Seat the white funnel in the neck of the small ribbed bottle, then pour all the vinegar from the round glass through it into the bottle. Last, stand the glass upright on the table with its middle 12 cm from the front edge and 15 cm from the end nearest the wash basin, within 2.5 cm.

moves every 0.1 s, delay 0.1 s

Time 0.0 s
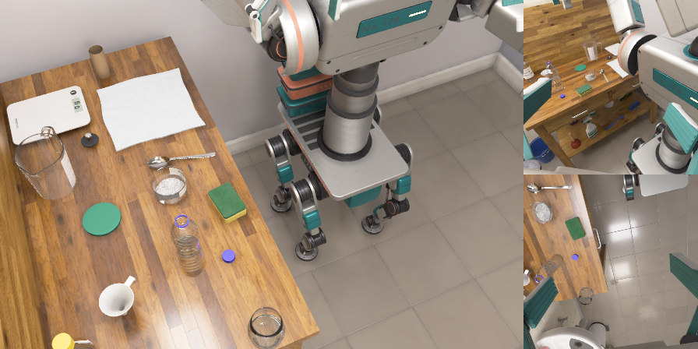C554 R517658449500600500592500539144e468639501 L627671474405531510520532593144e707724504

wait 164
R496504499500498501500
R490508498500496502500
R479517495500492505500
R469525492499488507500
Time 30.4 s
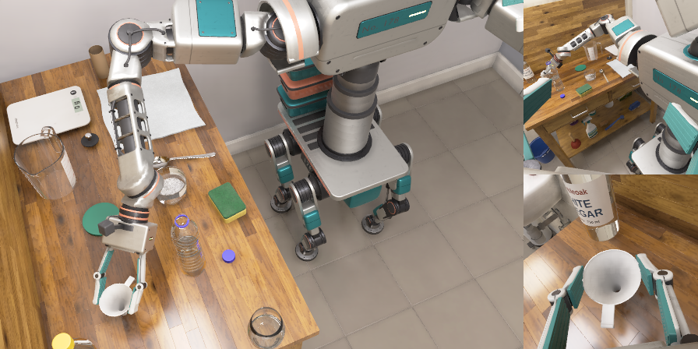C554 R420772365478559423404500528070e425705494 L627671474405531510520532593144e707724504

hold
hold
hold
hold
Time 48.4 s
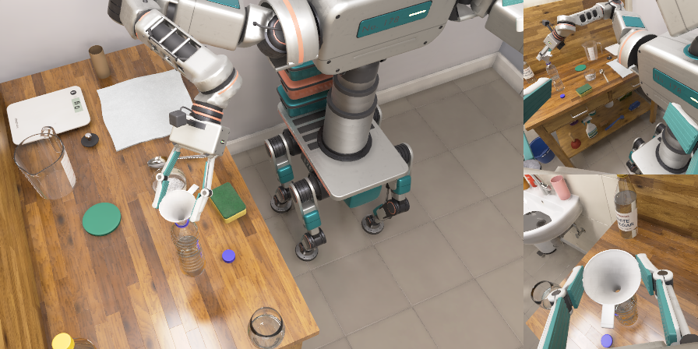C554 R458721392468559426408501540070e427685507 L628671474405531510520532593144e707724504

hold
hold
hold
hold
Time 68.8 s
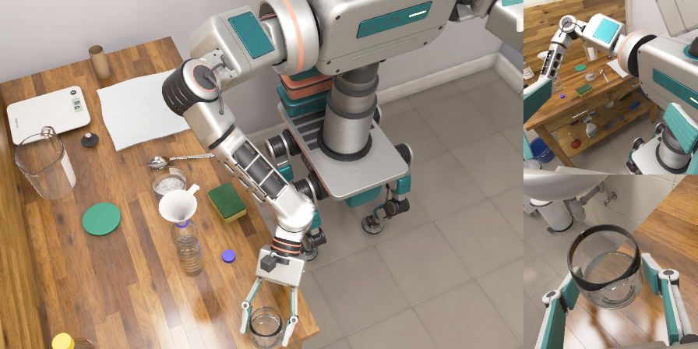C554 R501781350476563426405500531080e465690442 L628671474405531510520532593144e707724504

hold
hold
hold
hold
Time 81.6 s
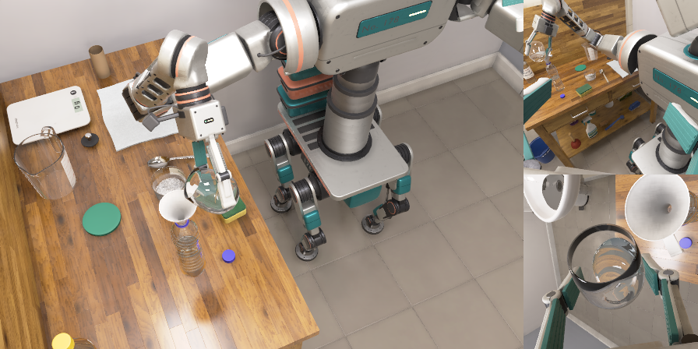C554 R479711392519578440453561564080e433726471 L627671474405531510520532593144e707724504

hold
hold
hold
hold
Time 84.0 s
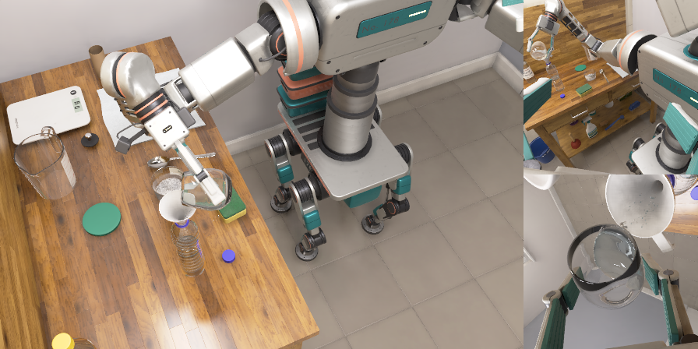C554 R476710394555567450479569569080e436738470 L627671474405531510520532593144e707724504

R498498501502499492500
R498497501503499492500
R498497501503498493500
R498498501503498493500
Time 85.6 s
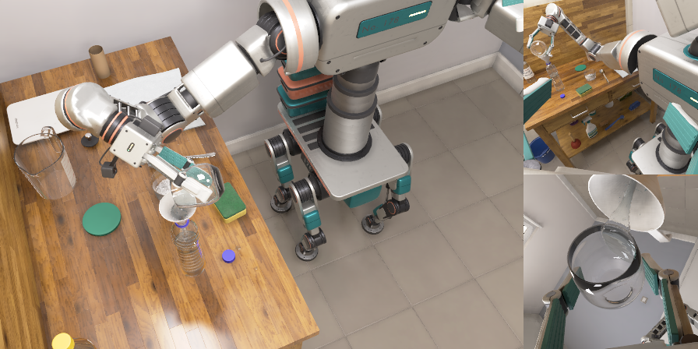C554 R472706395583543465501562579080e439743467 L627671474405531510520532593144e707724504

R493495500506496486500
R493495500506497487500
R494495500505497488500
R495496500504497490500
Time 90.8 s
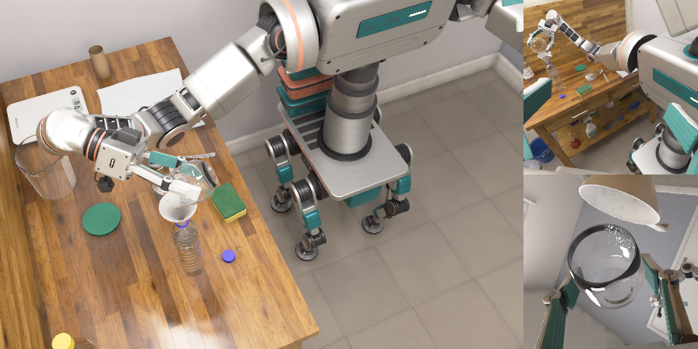C554 R469704395593527474509554584080e441743466 L627671474405531510520532593144e707724504

hold
hold
hold
hold
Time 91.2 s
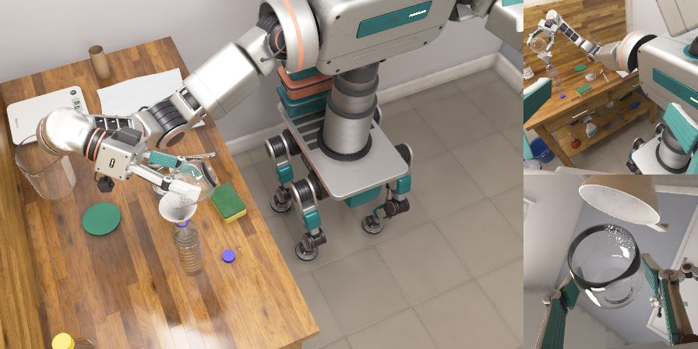C554 R469704395593527474509554584080e441743466 L627671474405531510520532593144e707724504

hold
hold
hold
hold
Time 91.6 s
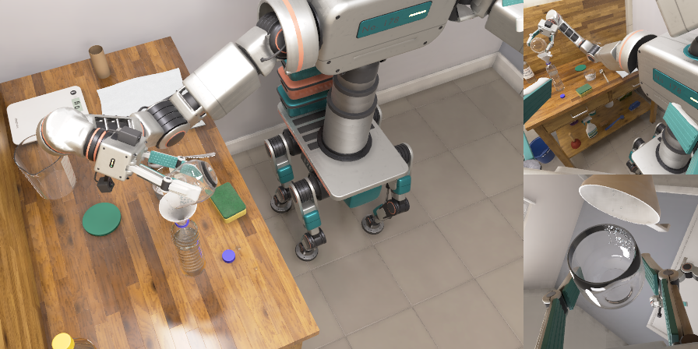C554 R469704395593527474509554584080e441743466 L627671474405531510520532593144e707724504

hold
hold
hold
hold
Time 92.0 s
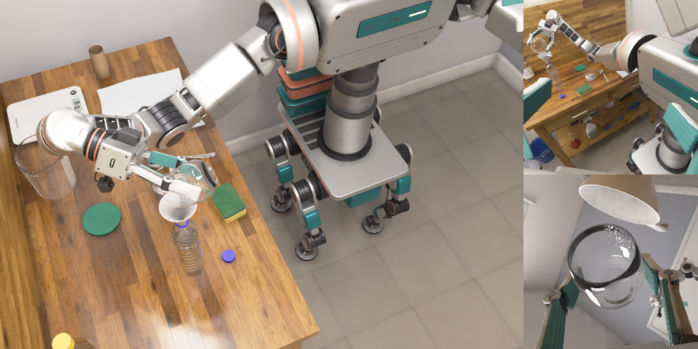C554 R469704395593527474509554584080e441743466 L627671474405531510520532593144e707724504

hold
hold
hold
hold
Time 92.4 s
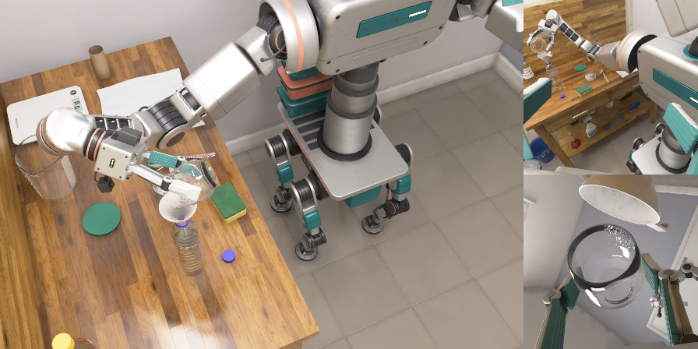C554 R469704395593527474509554584080e441743466 L627671474405531510520532593144e707724504

hold
hold
hold
hold
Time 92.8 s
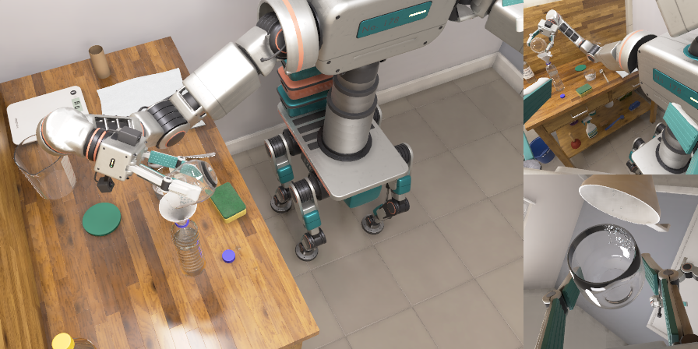C554 R469704395593527474509554584080e441743466 L627671474405531510520532593144e707724504

hold
hold
hold
hold
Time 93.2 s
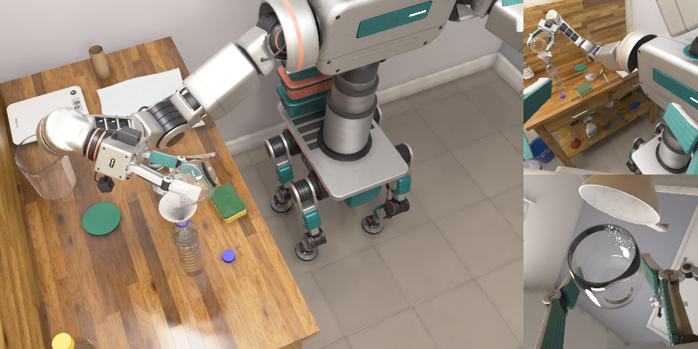C554 R469704395593527474509554584080e441743466 L627671474405531510520532593144e707724504

hold
hold
hold
hold
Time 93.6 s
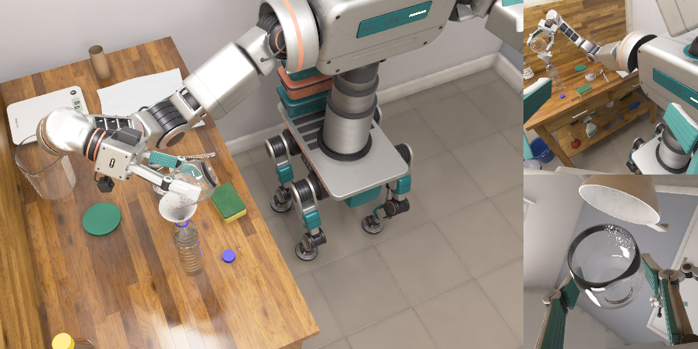C554 R469704395593527474509554584080e441743466 L627671474405531510520532593144e707724504

hold
hold
hold
hold
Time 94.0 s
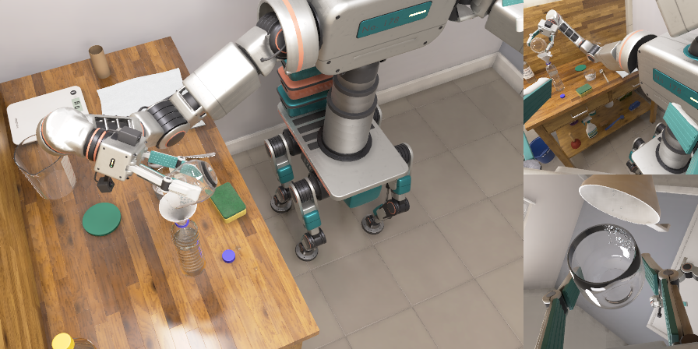C554 R469704395593527474509554584080e441743466 L627671474405531510520532593144e707724504

hold
hold
hold
hold
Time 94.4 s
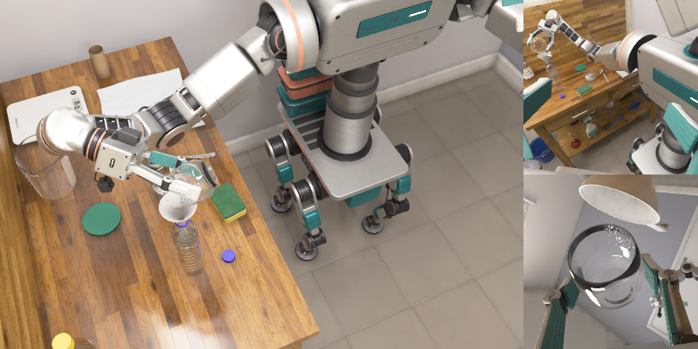C554 R469704395593527474509554584080e441743466 L627671474405531510520532593144e707724504

hold
hold
hold
hold
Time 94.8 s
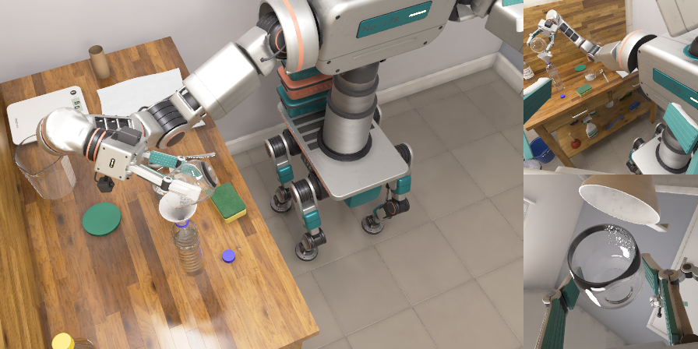C554 R469704395593527474509554584080e441743466 L627671474405531510520532593144e707724504

R502500500500500502500
R504502499499500504500
R507504499498499509500
R509505499498499514500
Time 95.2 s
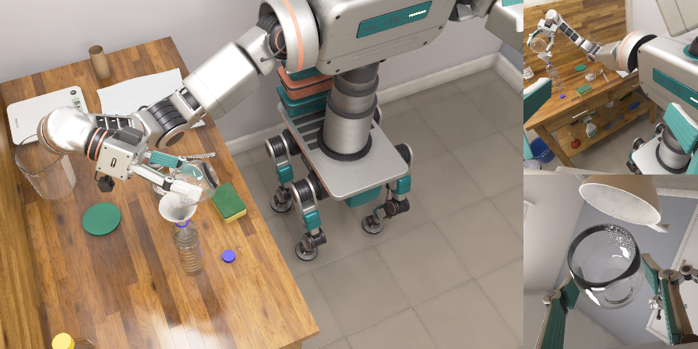C554 R470705395592530474506554584080e440743466 L627671474405531510520532593144e707724504

R511506499497499519500
R511506499497500522500
R511507499497500523500
R510507498497500524500e492475504
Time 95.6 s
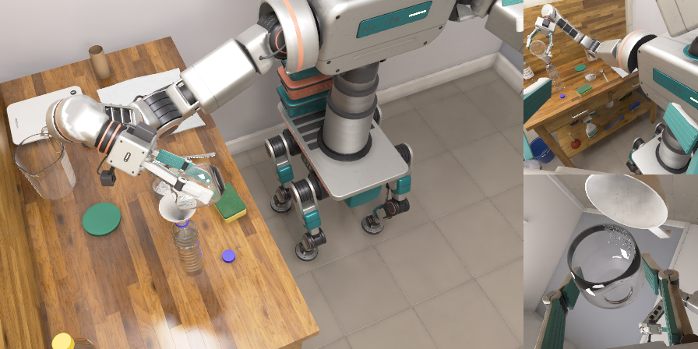C554 R473707394583549473493557582080e437735468 L627671474405531510520532593144e707724504

R510507498496500524500e492473504
R509506498496500524500e492472506
R508506497496500524500e491468508
R507507497497500524500
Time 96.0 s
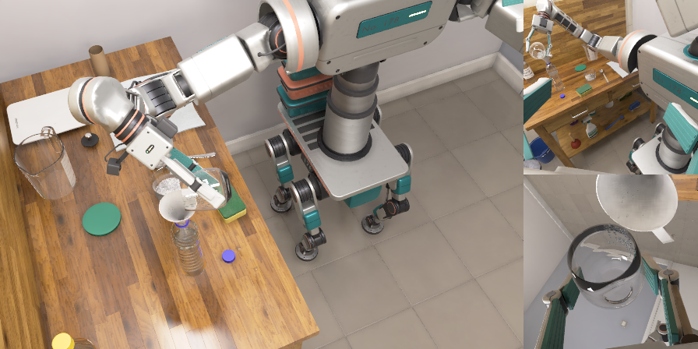C554 R477709393566569471477555580080e434726470 L627671474405531510520532593144e707724504

R506507497496500524500
R505507497496501524500
R504506498496502523500
R504506497496502523500
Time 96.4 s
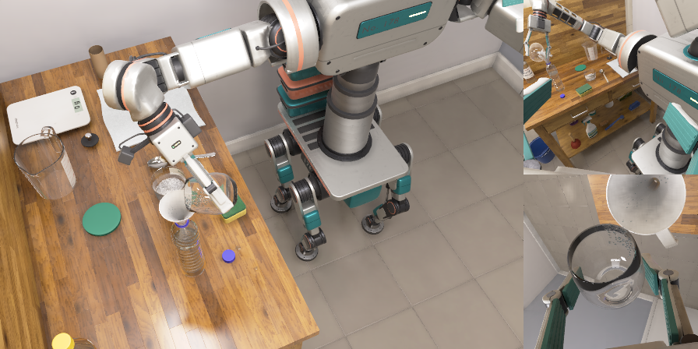C554 R478712393544584469463549579080e430709477 L627671474406531510520532593144e707724503

R506506496496501523500
R506507495496501523500
R506507496496501524500
R506507497496502524500
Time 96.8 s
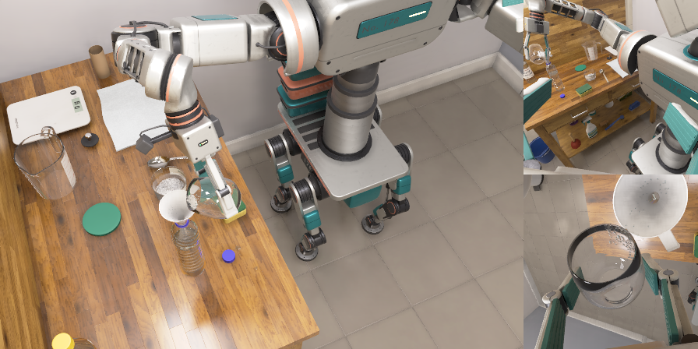C554 R480715391520592465452540578080e432693481 L627671474405531510520531593144e707724503

R506508497496502524500
R505509497496502523500
R504510497495501523500
R504510497495502523500
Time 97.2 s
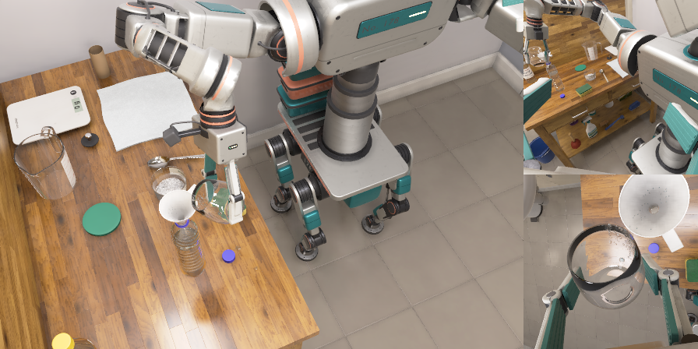C554 R481717390497592462445530578080e436683481 L628671474406531510520532593144e707724504

R504510497495502524500
R504511497495503524500
R504513496495502524500
R504514496495502523500
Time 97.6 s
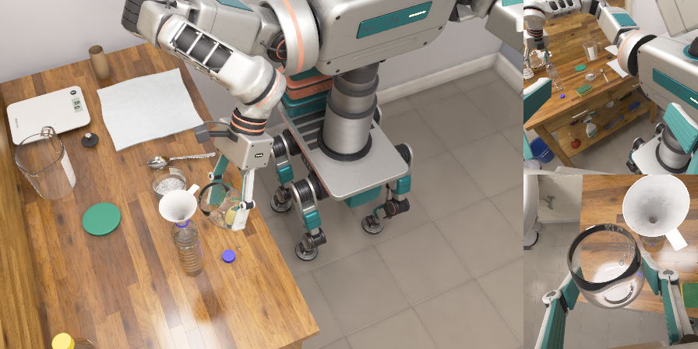C554 R483721389468585457440517578080e445669478 L627671474406531510520532593144e707724504

R504516496495503523500
R504518496495503523500
R505524494495503522500e541481471
R504531492496502519500
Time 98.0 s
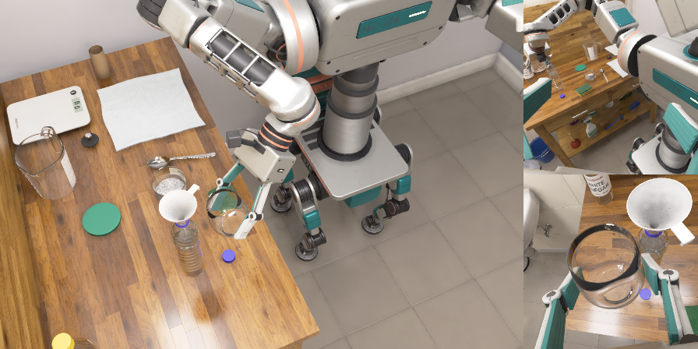C554 R484726388448573455440507580080e454661473 L627671474406531510520532593144e707724504

R503544487497502513500
R503556483
R505564481
R507567481
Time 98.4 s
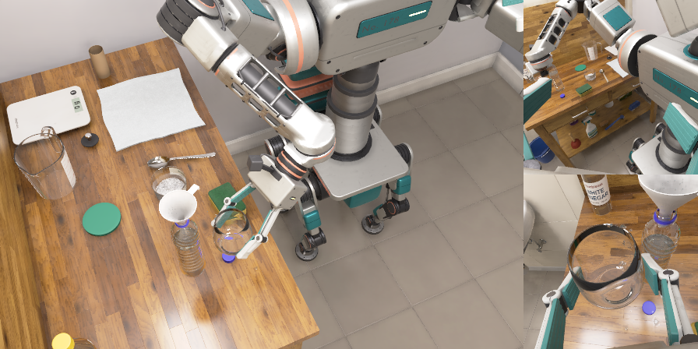C554 R485743383437563455442500581080e467663458 L627671474406531510520532593144e707724504

R509567482
R510567483
R509564486
R506559489
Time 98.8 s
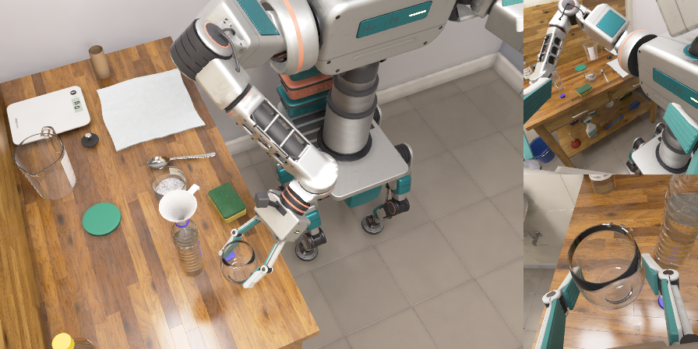C554 R488765377437563455441500581080e474674445 L627671474406531510520532593144e707724504

R504548494
R502536497
R501525499
R501517500
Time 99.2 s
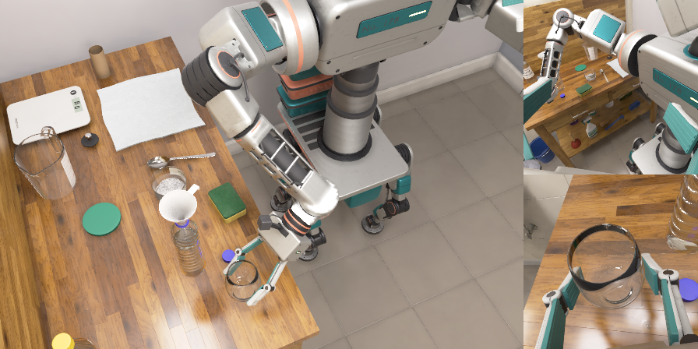C554 R489778375437563454441500581080e477680440 L627671474406531510520532593144e707724504

hold
hold
hold
hold
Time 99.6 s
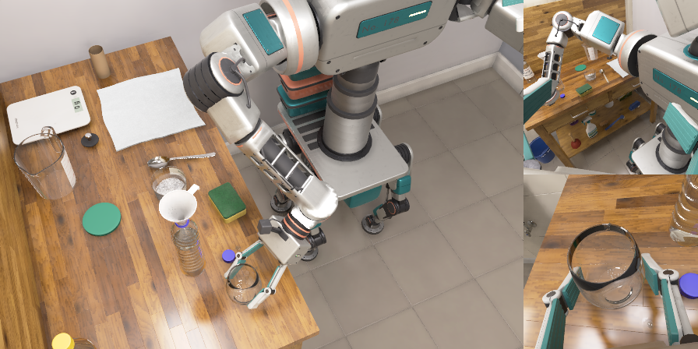C554 R489781375438563454441501581080e477683439 L627671474405531510520532593144e707724504

hold
hold
R499500500500500500532
hold
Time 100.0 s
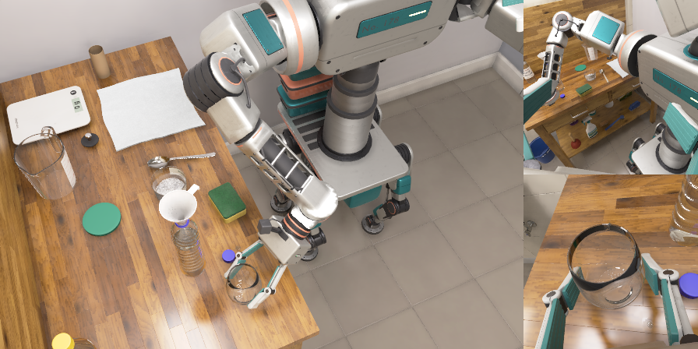C554 R489781375438563454441500581080e477683439 L627671474405531510520532593144e707724504

hold
hold
hold
hold
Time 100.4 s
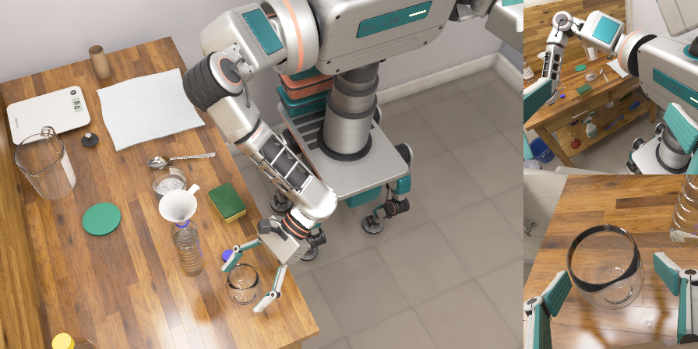C554 R489781375438563454441500581112e477683439 L627671474405531510520532593144e707724504

hold
R501496501
R502490502
R505476503e497488507
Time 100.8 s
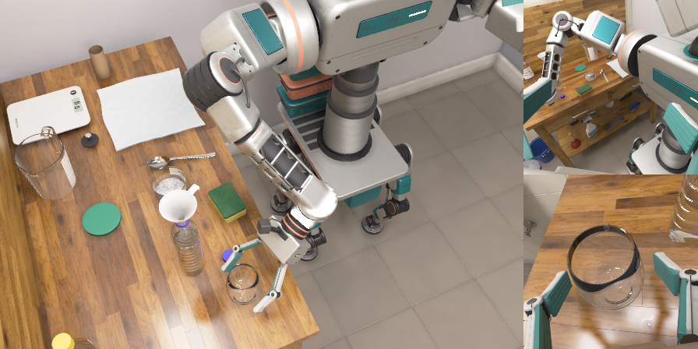C554 R489780376438563454441501581112e477682439 L627671474405531510520532593144e707724504

R507463505e496480512
R510449507e496472517
R511440508e497466521
R511438508e498465523
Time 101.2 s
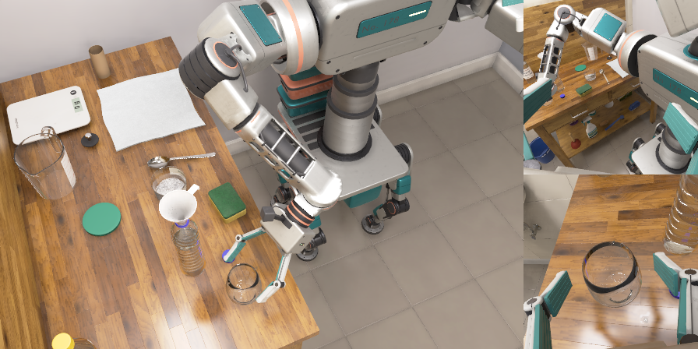C554 R492766377438563454441501580112e475674444 L627671474405531510520532593144e707724504

R510441508e500468522
R508454507e501476517
R506467504
R503481503
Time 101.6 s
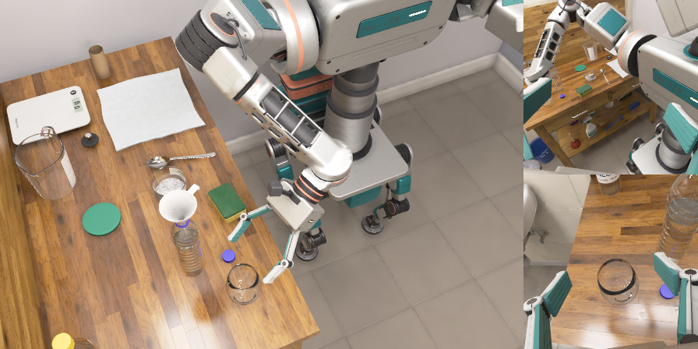C554 R495750380438563454441501581112e475665451 L628671474405531510520532593144e707724504

hold
hold
hold
hold
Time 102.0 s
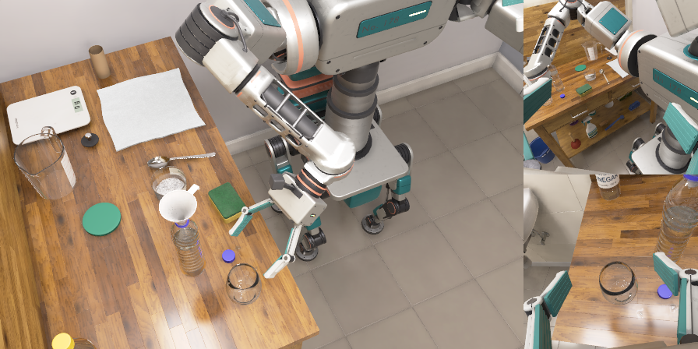C554 R495747380438563454441500581112e475664451 L627671474405531510520532593144e707724504

hold
hold
hold
hold
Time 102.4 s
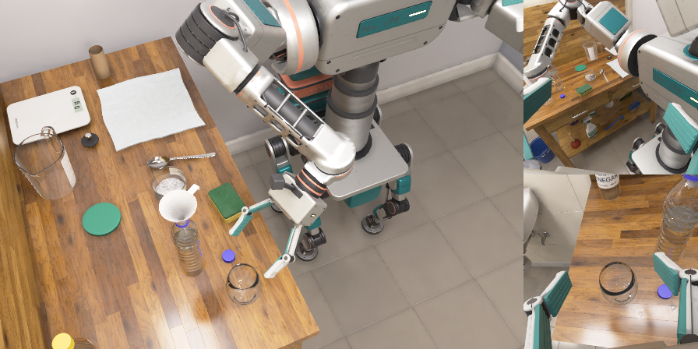C554 R495747380438563454441500581112e475664451 L627671474405531510520532593144e707724504

hold
hold
hold
hold
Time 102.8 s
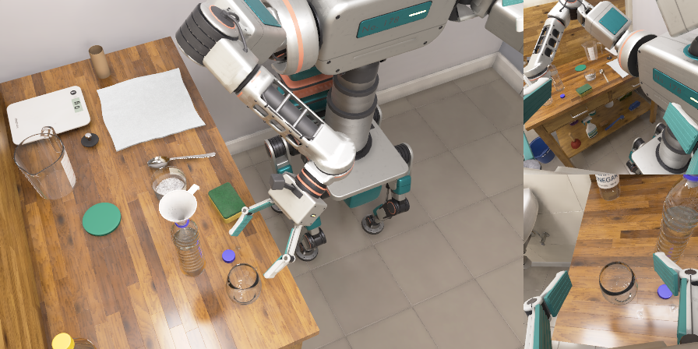C554 R495747380438563454441500581112e475664451 L627671474405531510520532593144e707724504

hold
hold
hold
hold
